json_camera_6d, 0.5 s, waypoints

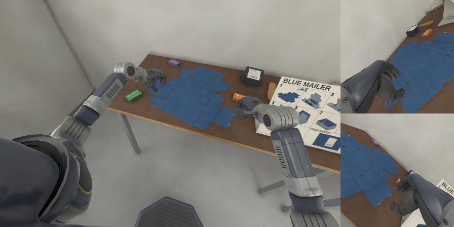R 326 -4 650, 2 41 91, 10 -91 41, 36, tips 15 22 124, 21 72 126, 4 72 125, -12 73 122, -28 75 109. L -58 -146 763, 17 47 87, -69 68 -23, 36, tips 15 -21 124, 21 -72 125, 4 -72 126, -12 -73 122, -27 -75 109. Base. Camera 1437, 0 -62 -78
{"right": {"position": [0.326, -0.004, 0.650], "rotation": [-0.995, -0.079, 0.059, 0.097, -0.908, 0.408], "gripper": 0.036, "thumb": [0.015, 0.022, 0.124], "index": [0.021, 0.072, 0.126], "middle": [0.004, 0.072, 0.125], "ring": [-0.012, 0.073, 0.122], "little": [-0.028, 0.075, 0.109]}, "left": {"position": [-0.058, -0.146, 0.763], "rotation": [0.700, 0.561, -0.442, -0.693, 0.683, -0.230], "gripper": 0.036, "thumb": [0.015, -0.021, 0.124], "index": [0.021, -0.072, 0.125], "middle": [0.004, -0.072, 0.126], "ring": [-0.012, -0.073, 0.122], "little": [-0.027, -0.075, 0.109]}, "base": [0.000, 0.000, 0.000]}

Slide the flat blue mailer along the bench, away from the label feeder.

{"right": {"position": [0.325, -0.007, 0.656], "rotation": [-0.995, -0.078, 0.061, 0.096, -0.905, 0.414], "gripper": 0.036, "thumb": [0.015, 0.021, 0.124], "index": [0.021, 0.073, 0.125], "middle": [0.004, 0.073, 0.125], "ring": [-0.012, 0.073, 0.122], "little": [-0.027, 0.075, 0.109]}, "left": {"position": [-0.059, -0.148, 0.771], "rotation": [0.700, 0.557, -0.447, -0.693, 0.682, -0.235], "gripper": 0.036, "thumb": [0.015, -0.021, 0.124], "index": [0.021, -0.072, 0.125], "middle": [0.004, -0.072, 0.126], "ring": [-0.012, -0.073, 0.122], "little": [-0.027, -0.075, 0.109]}, "base": [0.101, 0.061, -0.076]}
